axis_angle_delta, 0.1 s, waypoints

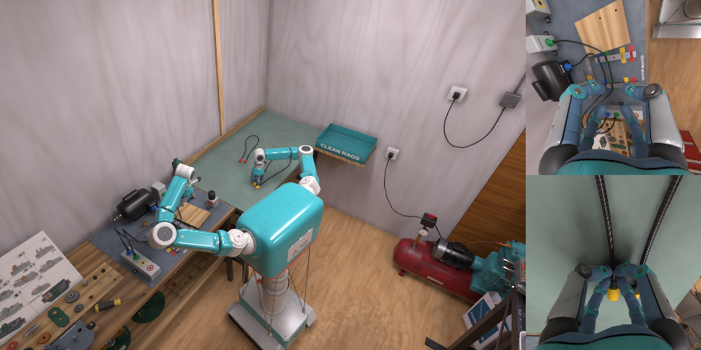R 461 -288 871, -1 10 -100, -83 55 7, 9, tips 0 -10 121, 10 0 121, 0 12 122, -11 0 121. L 401 293 1153, 25 1 -97, -68 -71 -18, 34, tips 0 24 123, 24 0 123, 0 -24 123, -24 0 123. Base. Camera -575 797 2226, 51 -56 -65, -72 -70 4

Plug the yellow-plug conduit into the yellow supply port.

right position: 0.0 0.0 0.0; rotation: 0.56 0.44 0.70 0.7; gripper: 0.0; thumb: 0.0 1.9 -1.3; index: -2.9 0.0 -2.2; middle: 0.0 -3.0 -2.3; ring: 3.0 0.0 -2.3
left position: -0.1 0.0 0.0; rotation: 0.32 -0.11 -0.94 0.2; thumb: 0.0 0.0 0.0; index: 0.0 0.0 0.0; middle: 0.0 0.0 0.0; ring: 0.0 0.0 0.0
base: -0.1 0.0 0.0
